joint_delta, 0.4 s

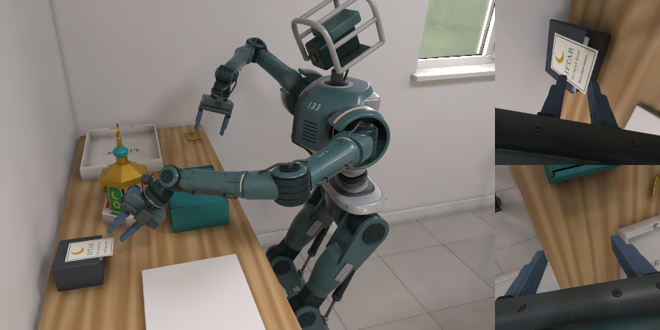R joints 134 60 -123 128 -86 73 -29, 408 -233 186, 32 3 -95, 95 6 32, 88. L joints 89 39 -96 74 -126 47 -37, 714 259 119, 75 2 -67, -67 0 -75, 30. Torso joints 389. Base. Camera 572 1170 754, -19 -87 -45, -98 21 0

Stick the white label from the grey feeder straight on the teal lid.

R500499500499500500501500 L473462499422507460475504 B500500500
